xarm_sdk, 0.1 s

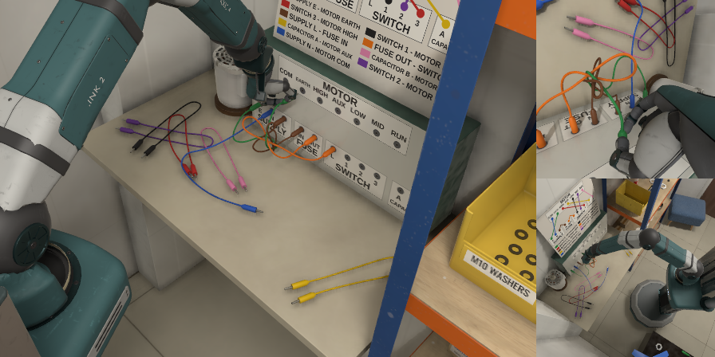R 721 -169 981, 43 -68 -59, 32 73 -61, 1, tips 18 35 106, 20 57 109, 6 46 63. Base. Camera -258 -393 1717, 69 19 -70, 27 -96 1
arm.set_servo_cartesian([720.6, -168.6, 981.0, -134.1, 32.3, -174.9])
arm.set_gripper_position(9)
arm.move_thumb(18.2, 35.4, 106.4)
arm.move_index(20.5, 57.1, 108.5)
arm.move_middle(6.5, 45.6, 62.5)
base.move(0.0, 0.0, 0.0)

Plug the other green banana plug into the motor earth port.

arm.set_servo_cartesian([723.6, -172.3, 983.7, -132.0, 36.7, -173.2])
arm.set_gripper_position(0)
arm.move_thumb(18.9, 44.0, 102.4)
arm.move_index(20.8, 48.0, 103.2)
arm.move_middle(6.5, 45.6, 62.7)
